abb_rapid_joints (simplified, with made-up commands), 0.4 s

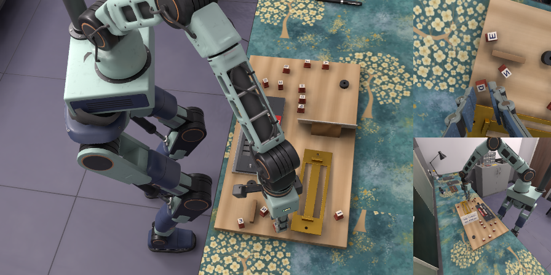R joints 40 47 -14 90 15 45 -76, 383 -423 65, 1 0 -100, -26 97 0, 24. Torso joints 324. Camera 319 -952 1270, -6 54 -84, 99 -5 -11
MoveAbsJ [40.3,47.0,-14.4,90.0,15.4,44.7,-76.3], v10, fine, tool0;
g_MoveTo 24.4;
Set_torso [323.9];

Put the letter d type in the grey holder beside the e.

MoveAbsJ [40.7,48.3,-13.9,90.2,15.7,43.2,-76.6], v40, fine, tool0;
